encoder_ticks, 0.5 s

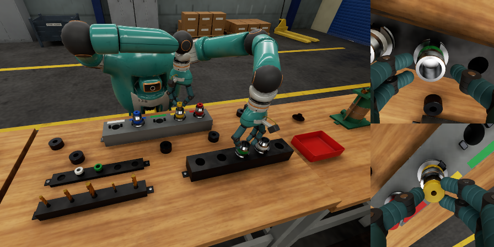R joints 138 29 -81 99 -64 84 48, 352 100 143, -1 -1 -100, -65 -76 1, 16, tips 0 -17 145, 12 17 147, -12 15 147. L joints 126 65 -99 74 -68 86 -45, 601 268 113, -1 0 -100, 22 -98 0, 42, tips 0 30 145, 12 -29 146, -12 -29 147. Torso joints 408. Base. Camera 969 -61 549, -74 22 -63, 26 96 3
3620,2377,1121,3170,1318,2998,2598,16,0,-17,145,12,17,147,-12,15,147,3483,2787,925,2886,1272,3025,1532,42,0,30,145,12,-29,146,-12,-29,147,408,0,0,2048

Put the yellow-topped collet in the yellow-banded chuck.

3604,2371,1108,3184,1298,2979,2608,1,0,-5,140,12,7,143,-12,5,143,3471,2787,925,2892,1268,3011,1534,42,0,30,145,12,-30,146,-12,-30,147,408,0,0,2048
